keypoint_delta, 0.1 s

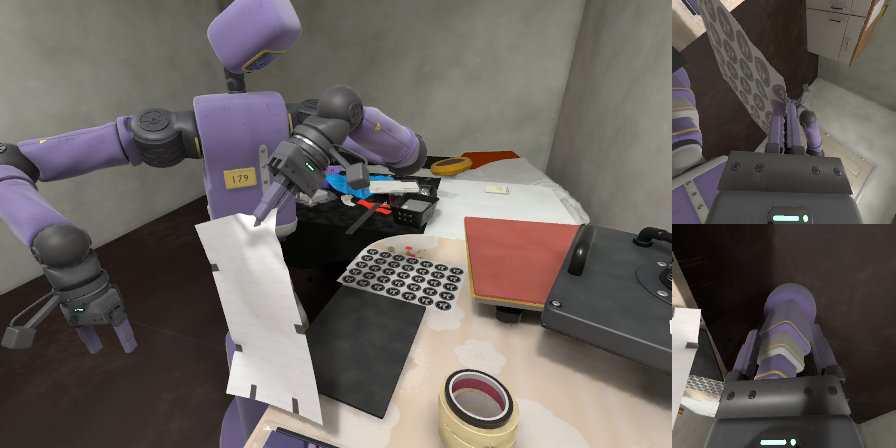R -378 401 422, 13 99 -6, -98 14 13, 56. L -99 176 418, -58 67 -47, -52 -74 -42, 2. Camera 519, -1 42 91, 100 3 0

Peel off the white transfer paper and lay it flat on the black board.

R500500500 L500500500502503502497496498
